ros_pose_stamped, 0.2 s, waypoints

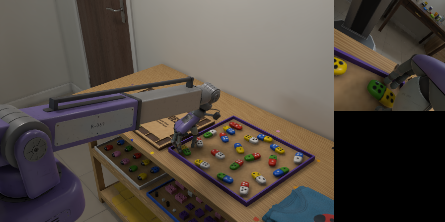R 678 98 29, 0 0 -100, -94 33 0, 42, tips 15 19 123, 24 76 123, 6 76 123, -9 32 78, -18 32 70. Base. Camera -158 -793 883, 56 67 -49, 74 -67 -6
pose: {position: {x: 0.6782, y: 0.0977, z: 0.0295}, orientation: {x: 0.577, y: -0.817, z: -0.001, w: 0.001}}
gripper: {position: 0.0416}
thumb: {thumb_x: 0.0154, thumb_y: 0.0195, thumb_z: 0.1225}
index: {index_x: 0.0236, index_y: 0.0761, index_z: 0.1232}
middle: {middle_x: 0.0059, middle_y: 0.0760, middle_z: 0.1234}
ring: {ring_x: -0.0087, ring_y: 0.0315, ring_z: 0.0782}
little: {little_x: -0.0185, little_y: 0.0323, little_z: 0.0704}
base: {forward: 0.0000, left: 0.0000, turn_left: 0.000}

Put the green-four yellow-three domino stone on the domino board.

pose: {position: {x: 0.6763, y: 0.0975, z: 0.0296}, orientation: {x: 0.577, y: -0.817, z: -0.001, w: 0.001}}
gripper: {position: 0.0415}
thumb: {thumb_x: 0.0155, thumb_y: 0.0197, thumb_z: 0.1222}
index: {index_x: 0.0235, index_y: 0.0763, index_z: 0.1232}
middle: {middle_x: 0.0059, middle_y: 0.0752, middle_z: 0.1228}
ring: {ring_x: -0.0088, ring_y: 0.0316, ring_z: 0.0777}
little: {little_x: -0.0173, little_y: 0.0320, little_z: 0.0706}
